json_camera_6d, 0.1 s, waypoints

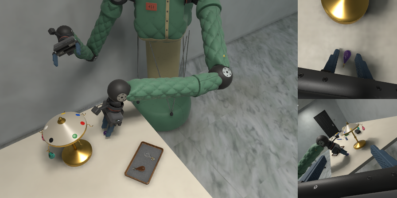R -382 -192 1040, 28 72 -63, -90 42 8, 110. L -182 132 950, -33 78 53, -47 -62 63, 40. Camera 789, -4 -70 -71
{"right": {"position": [-0.382, -0.192, 1.040], "rotation": [-0.323, -0.545, -0.773, -0.903, 0.423, 0.080], "gripper": 0.110}, "left": {"position": [-0.182, 0.132, 0.950], "rotation": [-0.821, 0.037, -0.570, -0.466, -0.620, 0.631], "gripper": 0.040}}

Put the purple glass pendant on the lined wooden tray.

{"right": {"position": [-0.382, -0.192, 1.039], "rotation": [-0.322, -0.547, -0.773, -0.903, 0.422, 0.078], "gripper": 0.110}, "left": {"position": [-0.184, 0.139, 0.956], "rotation": [-0.821, 0.024, -0.570, -0.459, -0.620, 0.636], "gripper": 0.040}}
